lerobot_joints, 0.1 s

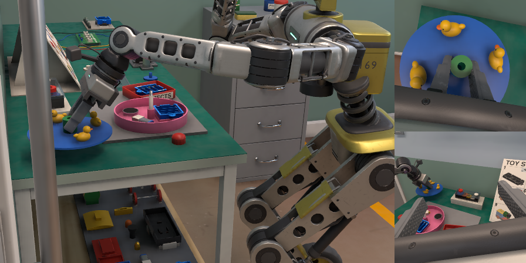R joints 58 41 -15 138 -122 72 19, 421 -109 300, 77 64 -7, 63 -74 22, 110. L joints 102 48 -99 73 -106 63 42, 652 351 72, 58 12 -81, 20 -98 0, 27. Torso joints 234. Base. Camera 458 1466 514, -6 -92 -38, -100 5 3
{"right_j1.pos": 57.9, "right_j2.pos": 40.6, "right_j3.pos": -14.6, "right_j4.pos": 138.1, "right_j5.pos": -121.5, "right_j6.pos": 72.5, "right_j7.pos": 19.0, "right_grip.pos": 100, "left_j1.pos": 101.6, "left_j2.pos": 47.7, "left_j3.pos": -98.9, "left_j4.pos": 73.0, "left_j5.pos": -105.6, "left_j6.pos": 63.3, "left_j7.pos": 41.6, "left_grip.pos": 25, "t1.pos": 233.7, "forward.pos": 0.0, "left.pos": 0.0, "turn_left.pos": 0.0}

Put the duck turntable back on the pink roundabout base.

{"right_j1.pos": 57.7, "right_j2.pos": 40.6, "right_j3.pos": -14.5, "right_j4.pos": 138.2, "right_j5.pos": -121.6, "right_j6.pos": 72.4, "right_j7.pos": 19.0, "right_grip.pos": 100, "left_j1.pos": 106.1, "left_j2.pos": 51.1, "left_j3.pos": -100.1, "left_j4.pos": 86.6, "left_j5.pos": -105.8, "left_j6.pos": 66.9, "left_j7.pos": 47.1, "left_grip.pos": 0, "t1.pos": 234.4, "forward.pos": 0.0, "left.pos": 0.0, "turn_left.pos": 0.0}
